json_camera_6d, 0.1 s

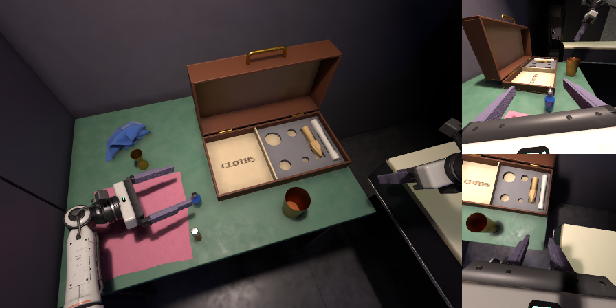R 433 60 623, -9 18 98, 96 -23 13, 50. L -159 95 704, 85 -28 45, 51 66 -55, 128. Base. Camera 1584, -1 -53 -85
{"right": {"position": [0.433, 0.060, 0.623], "rotation": [-0.253, -0.955, 0.153, 0.963, -0.234, 0.133], "gripper": 0.050}, "left": {"position": [-0.159, 0.095, 0.704], "rotation": [0.143, -0.698, -0.702, 0.509, 0.660, -0.552], "gripper": 0.128}, "base": [0.000, 0.000, 0.000]}

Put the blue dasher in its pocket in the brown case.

{"right": {"position": [0.433, 0.060, 0.623], "rotation": [-0.253, -0.955, 0.153, 0.963, -0.233, 0.134], "gripper": 0.050}, "left": {"position": [-0.160, 0.121, 0.717], "rotation": [0.355, -0.638, -0.683, 0.384, 0.766, -0.516], "gripper": 0.128}, "base": [0.000, 0.000, 0.000]}
